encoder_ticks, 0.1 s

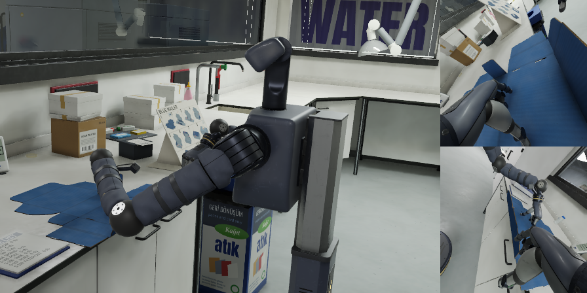R joints 10 55 -7 131 84 -73 -24, 387 -196 76, 6 13 -99, 40 91 15, 61, tips 15 -5 124, 15 98 126, 6 44 74, -10 40 66, -22 39 60. L joints 50 24 -49 88 65 -70 -22, 573 42 12, 2 -2 -100, -41 91 -3, 75, tips 15 17 119, 16 -102 125, 6 -44 75, -10 -40 66, -22 -39 60. Torso joints 714. Base. Camera -349 1374 622, 37 -90 -23, -92 -39 6
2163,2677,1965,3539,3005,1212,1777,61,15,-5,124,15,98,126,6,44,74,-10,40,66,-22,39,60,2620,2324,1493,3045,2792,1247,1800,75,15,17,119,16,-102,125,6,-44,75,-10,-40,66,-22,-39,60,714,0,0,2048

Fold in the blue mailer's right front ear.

2113,2665,1952,3516,2972,1247,1730,60,16,-5,125,15,98,126,6,43,75,-10,40,67,-21,39,60,2621,2322,1485,3038,2786,1239,1802,60,14,17,120,17,-91,127,6,-44,75,-10,-40,67,-21,-39,60,713,0,0,2048
